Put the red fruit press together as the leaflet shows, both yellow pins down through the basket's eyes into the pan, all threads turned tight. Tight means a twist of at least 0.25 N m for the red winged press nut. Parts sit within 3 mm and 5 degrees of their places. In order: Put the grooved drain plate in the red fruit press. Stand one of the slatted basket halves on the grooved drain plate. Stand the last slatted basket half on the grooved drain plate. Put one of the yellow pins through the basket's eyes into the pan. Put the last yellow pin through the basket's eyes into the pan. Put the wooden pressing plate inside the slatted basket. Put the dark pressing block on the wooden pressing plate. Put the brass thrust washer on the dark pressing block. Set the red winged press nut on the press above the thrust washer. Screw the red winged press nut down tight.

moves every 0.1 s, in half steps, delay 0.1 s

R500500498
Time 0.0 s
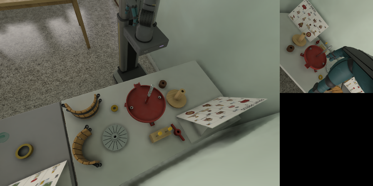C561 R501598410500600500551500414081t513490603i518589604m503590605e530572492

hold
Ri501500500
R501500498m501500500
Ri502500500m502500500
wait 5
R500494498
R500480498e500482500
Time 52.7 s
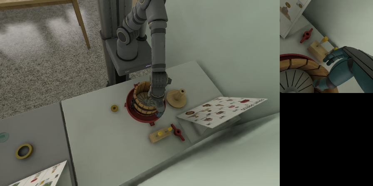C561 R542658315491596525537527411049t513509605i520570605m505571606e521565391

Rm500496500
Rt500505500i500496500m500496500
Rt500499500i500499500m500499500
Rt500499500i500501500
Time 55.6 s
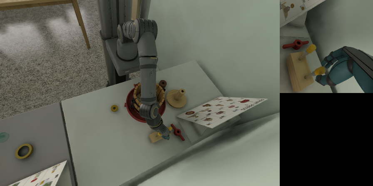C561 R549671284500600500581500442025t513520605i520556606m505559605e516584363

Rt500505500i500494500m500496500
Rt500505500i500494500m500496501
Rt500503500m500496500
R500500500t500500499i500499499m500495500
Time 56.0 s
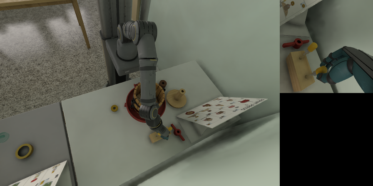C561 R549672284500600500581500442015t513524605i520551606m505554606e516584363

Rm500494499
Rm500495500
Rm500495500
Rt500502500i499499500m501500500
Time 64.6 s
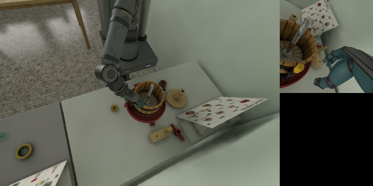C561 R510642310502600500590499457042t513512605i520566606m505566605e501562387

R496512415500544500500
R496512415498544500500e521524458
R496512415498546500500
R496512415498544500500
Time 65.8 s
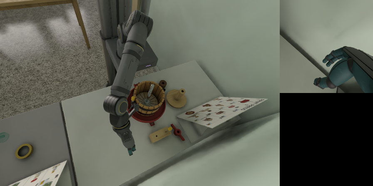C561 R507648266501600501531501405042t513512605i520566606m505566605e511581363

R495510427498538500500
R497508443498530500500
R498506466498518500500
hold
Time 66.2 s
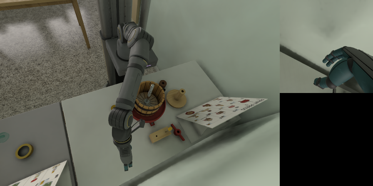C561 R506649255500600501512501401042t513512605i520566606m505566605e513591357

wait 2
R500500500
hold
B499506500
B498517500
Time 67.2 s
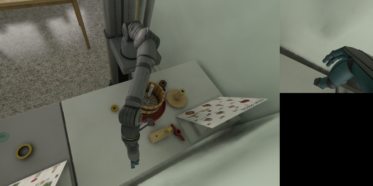C561 R517649261500600500512500401042t513512605i520566606m505566605e527592366

B491566500
B491569500
B490568500
B491565500
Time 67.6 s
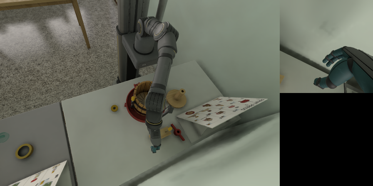C561 R537649274500600500512500401042t513512605i520566606m505566605e544592376

B492559500
B493550500
B494540500
B496527500
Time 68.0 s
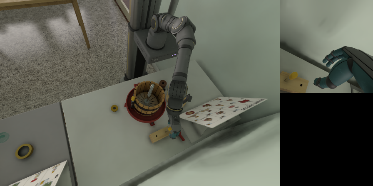C561 R558649287500600499512500401042t513512605i520566606m505566605e565592389

B498514500
hold
hold
hold
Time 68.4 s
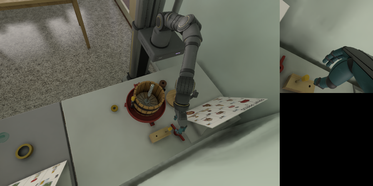C561 R564649291500600500512500401042t513512605i520566606m505566605e571592393

hold
R500512500
R500526500
R500544500
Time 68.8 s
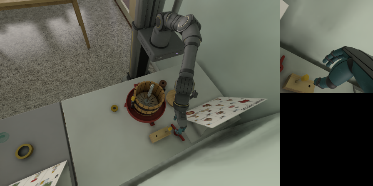C561 R564650291500600500512500401042t513512605i520566606m505566605e571592393

R500550498
R500548498
R500538500
R500522500
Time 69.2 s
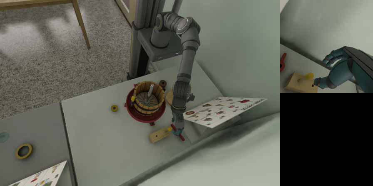C561 R564658291500600500512500401042t513512605i520566606m505566605e571595392

hold
hold
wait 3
R500498502
hold
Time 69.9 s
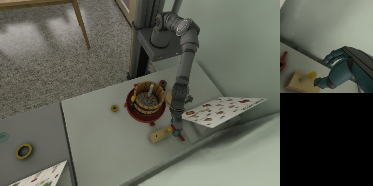C561 R564660291500600500512500401042t513512605i520566606m505566605e571595392

hold
hold
hold
R500512500t500507500i500495500m500495500
R500528500
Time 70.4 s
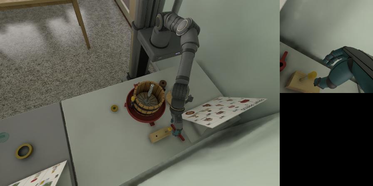C561 R564660291500600500512500401042t513512605i520566606m505566605e571595392

R498542500i500494500m500495500
R498548500t500505500i500493500m500495500
R498546500502500501500t500504500i500493500m500495500
R498538500t500504500i500493500m500495500
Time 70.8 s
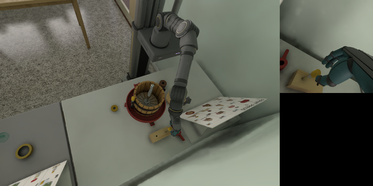C561 R564666291500600500512500401029t513519605i520560606m505560605e571597391

R498524500t500505500i500493500m500495500
R498510500t500505500i500493500m500495500
Rt500505500i500493500m500495500
Rt500505500i500493499m500495500
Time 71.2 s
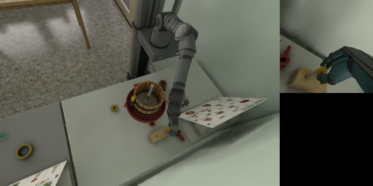C561 R564671291499600501512501401015t513524605i520551606m505553606e570599390

Rt500500499i500498499m500495500
Rm500494500
Rt501507499i499495499m500499499
Rt501512497i499493498m500499498
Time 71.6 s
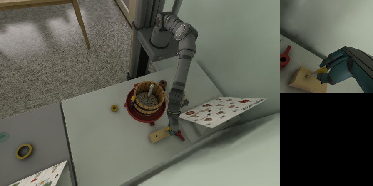C561 R564672291499600501512501401013t513523605i520549606m505549606e570599390

Rt501513497m500499498
Rm500497498
hold
R500496500m500496498
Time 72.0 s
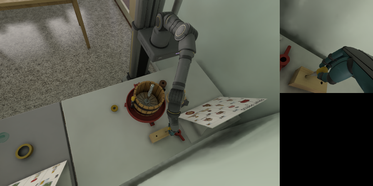C561 R564672291499600501512501401011t512526605i521548606m505550605e570599390

R500480500
R500458500
R500436500i498493498
R500422500
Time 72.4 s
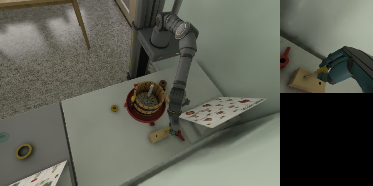C561 R564666291500600501512501401011t512526605i521548606m505550605e571597391

R500414500t502512497m500495498
R500408502t502513496i498492497
R498396509500498500500
R497386521500494500500e500454527
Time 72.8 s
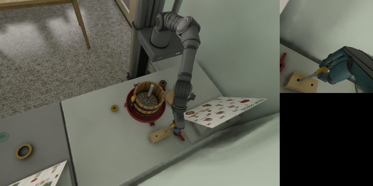C561 R564650291500600501512501401010t512526605i521547606m505550605e570591393

R491382541500490500500e502436541
R490388562500484500500e501424555
R487400583500482500500
R485412598500478500500
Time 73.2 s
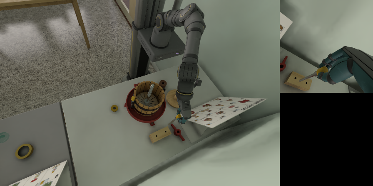C561 R562631300499600500520500402010t512526604i521547606m505550605e571579402

R485422609502478500500
R485426610502476500500
R485426610502476500500
R483428611502476500500
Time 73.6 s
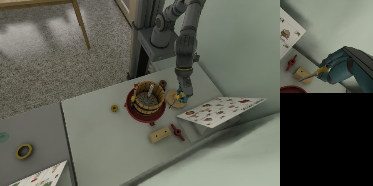C561 R560619317500600499531499405010t512526604i521547606m505550605e568567415

R482430613502476500500
R483442611502476500500
R485482598502478500500t503512497m500494498
R488528579502482500500
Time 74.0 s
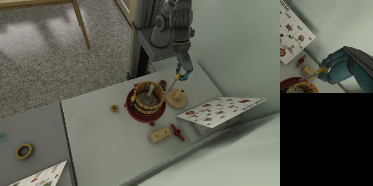C561 R557607339500600499545499411010t512526604i521547606m505550605e557557438

R493556549502488501500
R497556523502492501500
R499538506
hold
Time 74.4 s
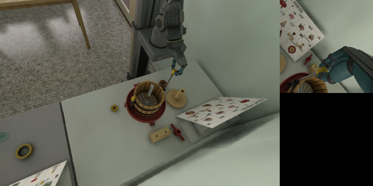C561 R556616345500600500551500414010t513526605i521547606m506550605e554557442

R500504498
hold
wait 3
R501500496
hold
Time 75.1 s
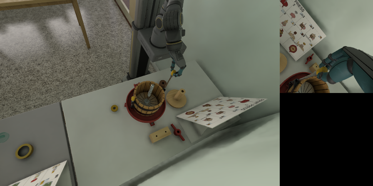C561 R556617345500600500551500414010t513526605i521547606m506550605e554557442

hold
hold
hold
R500512500
R500524500
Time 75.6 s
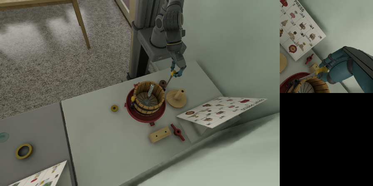C561 R556617345500600500551500414010t513526605i521547606m506550605e555557441

R500530500
R500530500
R498526500
R498526500
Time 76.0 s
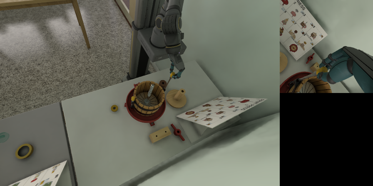C561 R556622345500600500551500414010t513526605i521547606m506550605e555557440

R500524498
R500524498
R501524498
R500524500
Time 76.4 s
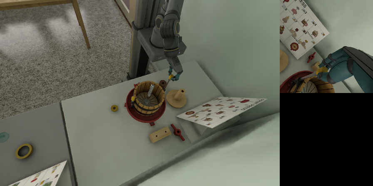C561 R556626345500600500551500414010t513526605i521547606m506550605e556557439

R500524500
R500528500
R500538498
R500548498
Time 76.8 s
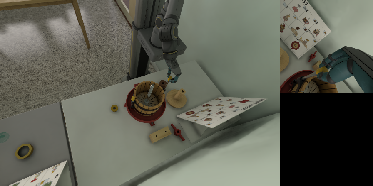C561 R556630345500600500551500414010t513526605i521547606m506550605e557557438

R500550498t503513496
R500546498
R500542500
R500538498
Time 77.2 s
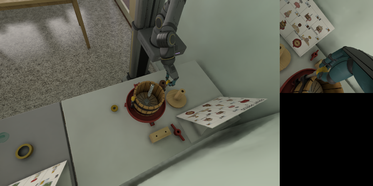C561 R556639345500600500551500414010t513526605i521547606m506550605e559558434

R500536498
R500536498
R500532500
R500528500
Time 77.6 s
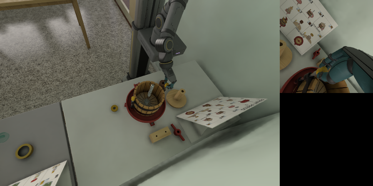C561 R556646345500600500551500414010t514526605i521548606m506550605e561560429

R500524498
R500522498
hold
hold
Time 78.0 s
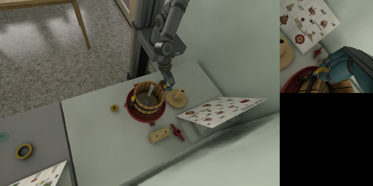C561 R556651345500600500551500414010t514526605i521548606m506550605e561560427

hold
R500502498t501510497i498494498m499496498
Rt500503499i499498499m500499499
Rt500499500i500501500m500501500
Rt500499500i500501500
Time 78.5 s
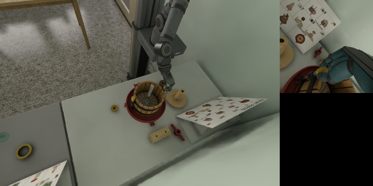C561 R556651345500600500551500414013t514524605i521549606m506550605e561561427

Rt500498500i500502500m500502500
Rt500498500i500502500m500503500
Rt500495500i500507500m500506500
Rt500491500i499514499m500510500
R500498500t500487499i499515499m500514500
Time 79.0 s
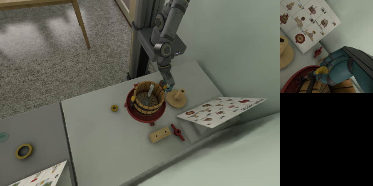C561 R556651345500600500551500414024t513519605i521556606m506557605e561561427

Rt499484499i499518499m500517500
Rt499483500i500517500m500518500
Rt499489500
hold
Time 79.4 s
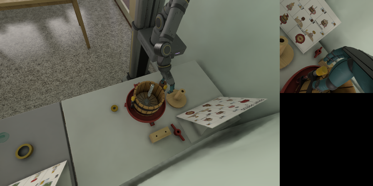C561 R556651345500600500551500414063t512501605i520577606m506577605e561560427

Rt500499500
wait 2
R500496498502500500500
R502478500
R508462500503500497500
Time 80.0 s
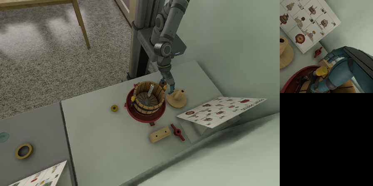C561 R556650345500600501551501414066t512500605i520578606m506579605e561560427

R532464505507500486500
R560482510514500474500e512502499
R581516513520500464500
R592544515524500461500
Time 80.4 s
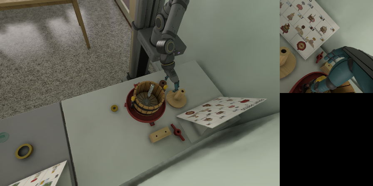C561 R565646346512599507551500414066t512500605i520578606m506579605e562560428

R594562516523500459500
R594568516523500459500
R587576518520500464500
R576582517517500469500
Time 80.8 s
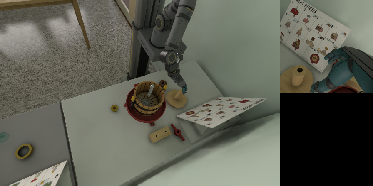C561 R582657350535591521551500414066t512500605i520578605m506579605e567565418

R555576514511500479500
R533562511
R514536505
R505516503
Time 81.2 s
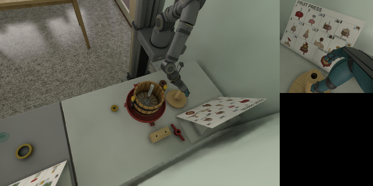C561 R590669352543587526551500414066t512500605i520578606m506579605e570571411

hold
hold
R502512501t500502500i500498500m500497500
R505526503t500504500i500496500m500495500
R508542506i500496500m500495500
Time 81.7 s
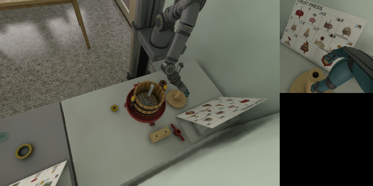C561 R590670352543587525551500414064t512501605i520577605m506578605e570572409

R510546508t500504500i500496500m500495500
R510544508t500504500i500496500m500495500
R508536506t500504500i500496500m500495500
R505524505502502500500t500504500i500495500m500495500
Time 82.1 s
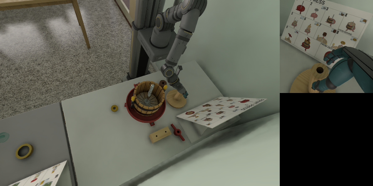C561 R592678353543587525551500414054t513505605i520572605m506571605e572576406

Rt500504500i500495500m500495500
R500502500t500504500i500495500m500495500
Rt500504500i500495500m500495500
Rt500504500i500495500m500495500
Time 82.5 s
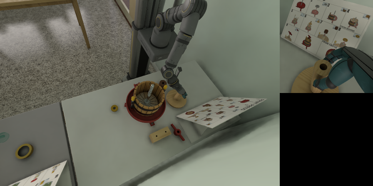C561 R593680354543586526550500414044t513510605i520566605m505565605e572577405

Rt500504500i500494500m500495500
Rt500504500i500494500m500499500
Rt500505500i500499500
Rt501507499i499496499m500496499
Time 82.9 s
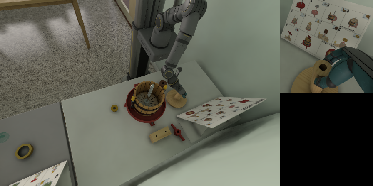C561 R593680354543586526550500414037t512513605i521562606m505562606e572577405

Rt501515497i499492498m500491497
Rt502522495i498488497m499488496
Rt502521495
Rt502522494i498487497m499488496
R500496500
R500480500
R500458500
R500424500500502500500
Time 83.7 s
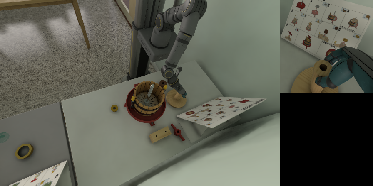C561 R593679354543586526550500414033t512515604i520561605m504561605e571575407

R498396499
R498378499500504500500
R498372499500504500500
R500370500500504500500
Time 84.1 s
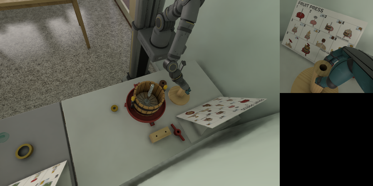C561 R593661354544587525549500413033t512515604i520561605m504561605e567565419

R498368500500504500500
R493370498500504500500
R485372495500504500500
R472374488500504500500
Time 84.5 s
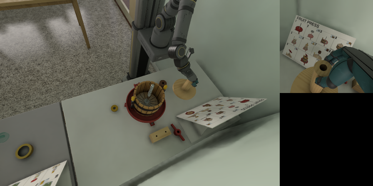C561 R592639354544587523546500411033t512515604i520560605m504561605e561559433

R459378485502506500500
R444386481502506500500
R430396476500508500500
R415408471500508498500
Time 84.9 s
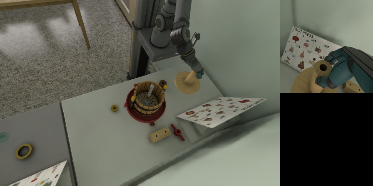C561 R585618351545587522543500410033t512515604i520560605m504561605e557557439

R406420467500508498500
R395434464500506500500
R390444463500506500500
R386452462500506500500e508520430
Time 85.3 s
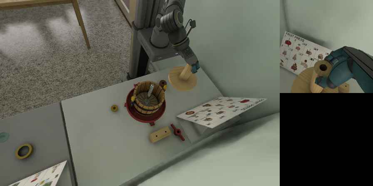C561 R568604346546587520539500408033t512515604i520560605m504561605e557559433

R386456462500508500500
R385458460500508500500
R387464459500508500500
R390480463500506500500
